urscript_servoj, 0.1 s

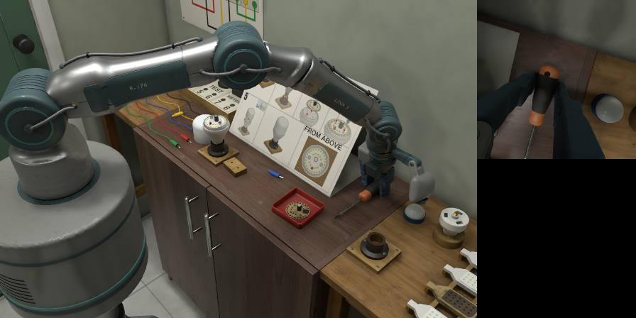R joints 54 74 54 12 40 141, 519 -608 18, 23 -10 -97, -39 -92 0, 38. Torso joints 263. Base. Camera -466 -731 863, 69 39 -62, 46 -88 -4
servoj([0.9356, 1.2976, 0.9345, 0.2040, 0.6945, 2.4684])
rq_move(146)
set_torso([0.263])
set_base([0.000, 0.000, 0.0000])

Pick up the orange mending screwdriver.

servoj([0.9348, 1.3016, 0.9345, 0.2046, 0.6895, 2.4685])
set_base([0.000, 0.000, 0.0001])
